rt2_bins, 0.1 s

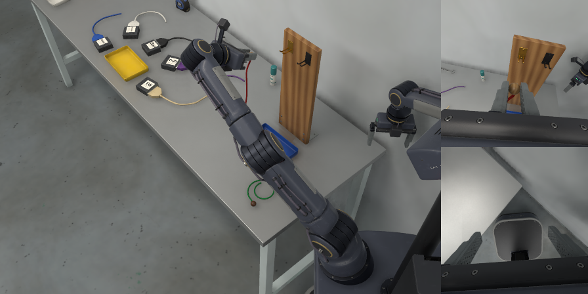R 446 4 925, 0 0 -100, 0 -100 0, 110. L 485 473 1247, 65 -57 -50, -63 -77 6, 18. Camera -623 374 2167, 62 12 -77, 12 -99 -5

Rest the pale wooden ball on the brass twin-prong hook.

0 128 128 128 128 128 128 0 133 120 128 128 125 127 231
